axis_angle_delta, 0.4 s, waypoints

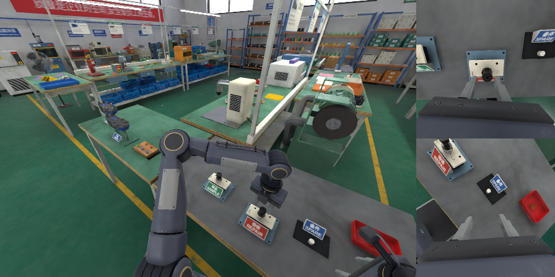R 384 -168 151, 38 19 -91, 82 -53 23, 60. L 435 89 122, 2 -1 -100, -11 -99 1, 40. Base. Camera 43 53 666, 65 50 -57, 61 -79 0

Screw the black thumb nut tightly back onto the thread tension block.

right position: -0.1 0.1 0.0
left position: -2.6 5.7 3.4; rotation: -0.35 -0.75 0.56 15.6; gripper: 6.2
base: 0.0 0.0 0.0
